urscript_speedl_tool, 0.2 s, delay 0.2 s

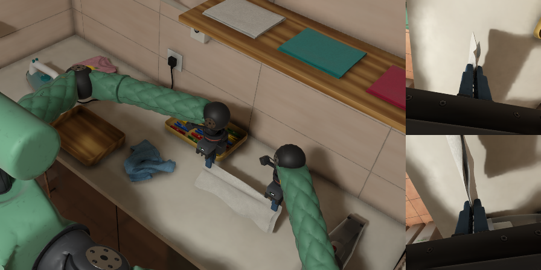R 324 1147 934, 0 100 0, 63 0 78, 4. L 119 1147 1101, 0 100 0, 63 0 78, 4. Base. Camera 1340, 6 68 73, 100 -8 0

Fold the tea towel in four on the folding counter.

speedl(in_tool([0.002, -0.024, 0.000, 0.00, -0.03, 0.16]), a=5) # right
rq_move(240) # right
speedl(in_tool([0.000, 0.016, 0.000, -0.02, 0.00, 0.17]), a=5) # left
rq_move(255) # left
set_base([0.000, 0.000, 0.00])
